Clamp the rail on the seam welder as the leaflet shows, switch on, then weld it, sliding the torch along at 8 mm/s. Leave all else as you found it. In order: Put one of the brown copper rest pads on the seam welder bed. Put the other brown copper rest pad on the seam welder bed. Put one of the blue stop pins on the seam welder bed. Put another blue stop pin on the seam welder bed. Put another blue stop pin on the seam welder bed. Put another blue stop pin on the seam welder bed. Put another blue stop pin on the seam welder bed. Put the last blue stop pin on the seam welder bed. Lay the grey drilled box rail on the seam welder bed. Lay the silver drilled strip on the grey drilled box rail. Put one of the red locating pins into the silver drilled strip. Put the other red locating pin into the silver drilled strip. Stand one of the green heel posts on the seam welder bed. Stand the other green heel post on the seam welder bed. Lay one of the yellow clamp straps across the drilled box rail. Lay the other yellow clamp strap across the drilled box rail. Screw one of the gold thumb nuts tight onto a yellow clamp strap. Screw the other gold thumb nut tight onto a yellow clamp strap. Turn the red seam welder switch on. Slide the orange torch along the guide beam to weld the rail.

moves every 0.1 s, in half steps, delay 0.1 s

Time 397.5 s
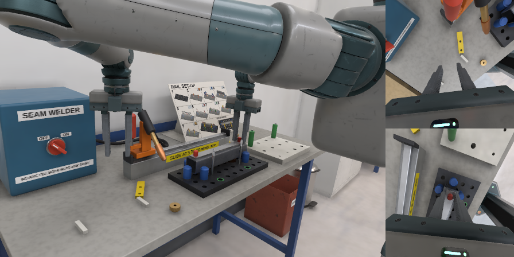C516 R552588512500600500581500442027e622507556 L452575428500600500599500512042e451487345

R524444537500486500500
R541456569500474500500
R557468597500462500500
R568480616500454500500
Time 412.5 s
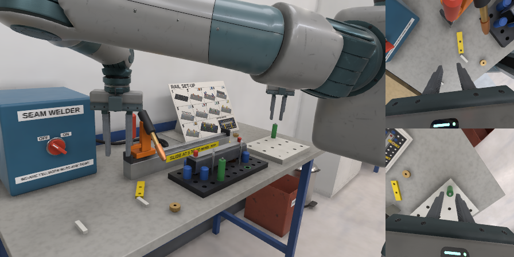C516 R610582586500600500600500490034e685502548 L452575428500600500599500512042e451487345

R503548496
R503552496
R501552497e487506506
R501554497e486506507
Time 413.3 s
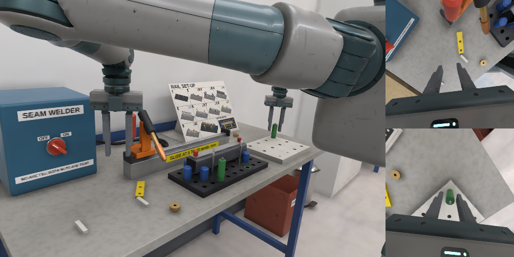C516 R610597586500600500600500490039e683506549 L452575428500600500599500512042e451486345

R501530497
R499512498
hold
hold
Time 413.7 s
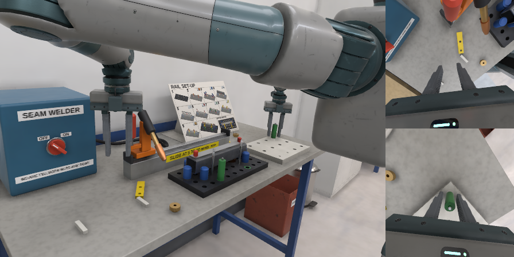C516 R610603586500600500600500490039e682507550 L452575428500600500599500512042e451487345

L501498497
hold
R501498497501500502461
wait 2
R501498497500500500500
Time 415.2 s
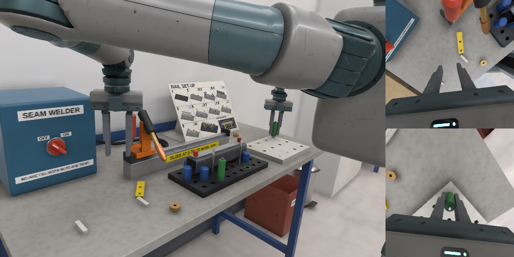C516 R610600586500600500600500490023e682507549 L452575428500600500599500512042e451487345

R483432464
R467436434
R451448406
R439458385
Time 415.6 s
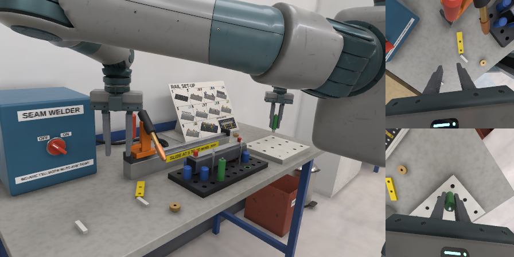C516 R607590580500600500600501490023e684504549 L452575428500600500599500512042e451487345

R434464374e466486516
R432466371
R432466371
R433468368
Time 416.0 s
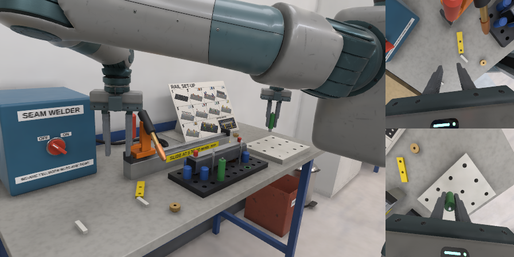C516 R596584560500600501600500490023e681502550 L452575428500600500599500512042e451487345

R434468370
R432468371
R432468371e397486525
R431468369e385484524
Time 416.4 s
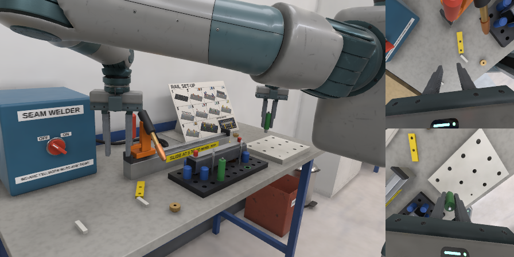C516 R583579537500600501600500490023e666501555 L452575428500600500599500512042e451487345

R433468368e377482521
R434468370e370486515
R435466372e359480507
R435470372
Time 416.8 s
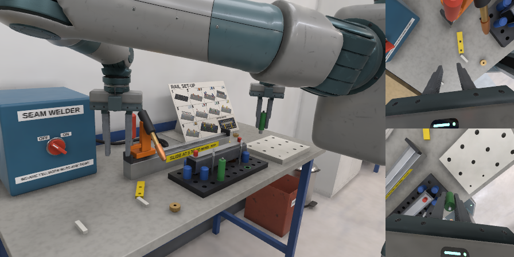C516 R573574518500600501600500490023e650498558 L452575428500600500599500512042e451486345

R436472375
R442484386
R451506401
R462532425
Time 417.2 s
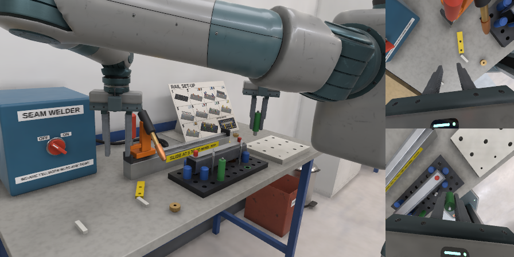C516 R563571498500600501600500490023e626496557 L452575428500600500599500512042e451488345

R475556448
R485578469e458556491 Le497500504
R495596485e479570492
R501600493e490570494
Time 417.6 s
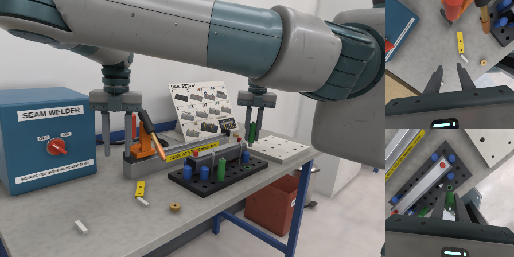C516 R558583490500600500600500490023e611504554 L452575428500600500599500512042e451487345

R504592498e500566496
R503566501e503546496
R503536501
R504514498
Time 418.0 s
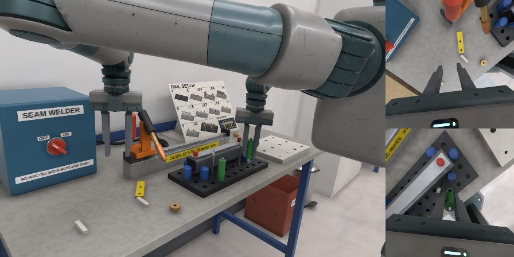C516 R558595489500600500600500490023e611512554 L452575428500600500599500512042e451488345

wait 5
R503496501
hold
R504498503
hold
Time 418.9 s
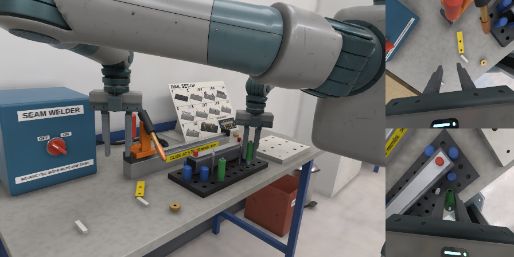C516 R558596489500600500600500490023e611514553 L452575427500600500599500512042e451488345

R504498500
hold
hold
R502504499
R502512499
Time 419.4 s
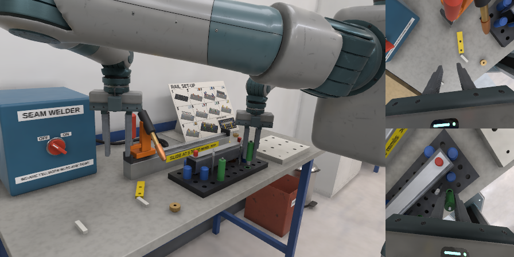C516 R558597489500600500600500490023e612514553 L452575427500600500599500512042e451488345

R504518498
R504518498
R502518499
R502518499
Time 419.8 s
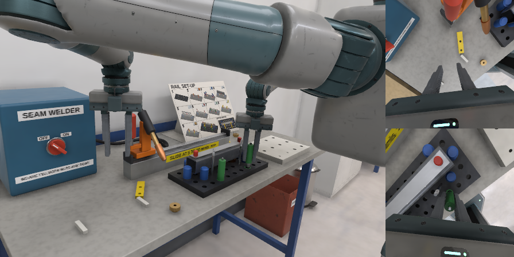C516 R558599489500600500600500490023e612516553 L452575427500600500599500512042e451488345

R504522498
R504522498
R504516498
hold
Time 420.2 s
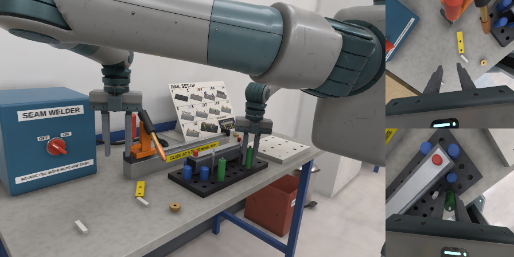C516 R558603489500600500600500490023e612518553 L452575427500600500599500512042e451488345

hold
hold
R502500499500500500511 L516514510
R502496499 L528536522
R502478499 L544568537e488520559
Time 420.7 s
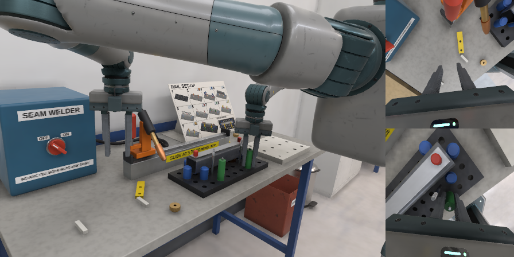C516 R558604489500600500600500490031e612519553 L452575428500600500599500512042e451488345

R503454501 L553592546e487528575
R503436501 L559608550
R504428500 L557610546
R502426499e502446508 L543598535
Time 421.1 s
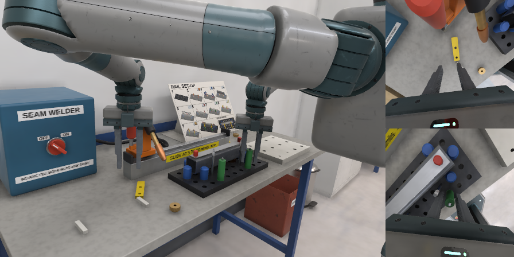C516 R558599489500600500600500490034e611516553 L460589434500600499599500512042e449492356

R504426498e501442506 L527578520
R502418499 L515548508
R503410501 L508524503
R502408519500498500500
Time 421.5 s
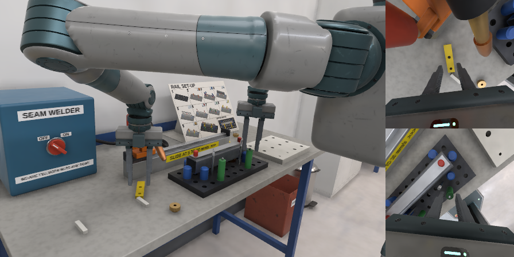C516 R558585489499600500600501490034e611504554 L465604439500600499599500512042e448499365

R503412543500494500500
R501436581499492498500
R498460614499488498500
R498480636499486498500e594488515
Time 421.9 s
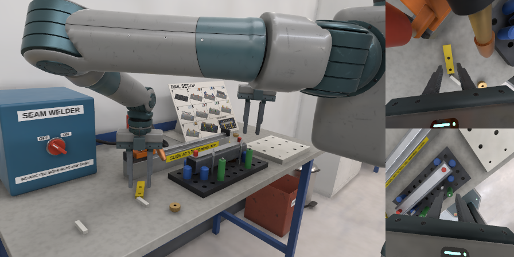C516 R558572495499600500600501493034e617497556 L465604439500600500599500512042e448500365

R499488642500486500500e587496512
R500492640501486502500e576494506
R498498627503486501500
R500518593 L501498497
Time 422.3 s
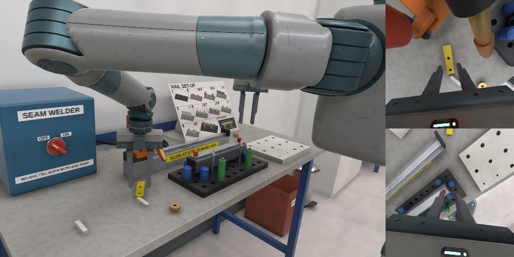C516 R557570518500600499600500501034e632495558 L465604439500600500599500512042e448499365

R499530554
R501532521
hold
hold
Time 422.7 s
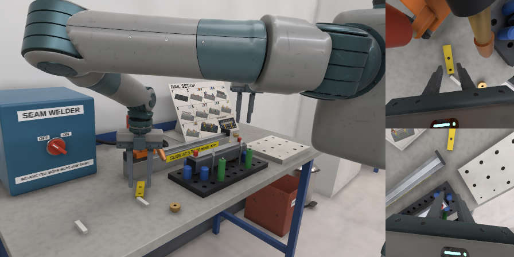C516 R557574530500600500600500505034e637497558 L465604439500600500599500512042e448500364

hold
R501500497500500500500
hold
L502506499
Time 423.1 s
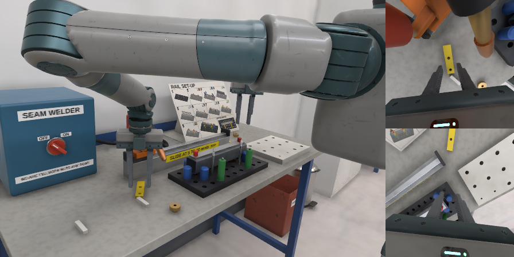C516 R557574530500600500600500505034e637498558 L465604439500600500599500512042e448500364

R502498499 L503520501
L503532501
L503536501
L502530499
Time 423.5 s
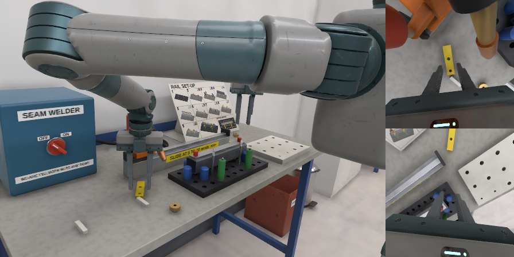C516 R557575530500600500600500505034e637498558 L465607439500600500599500512042e448502365

hold
hold
hold
hold
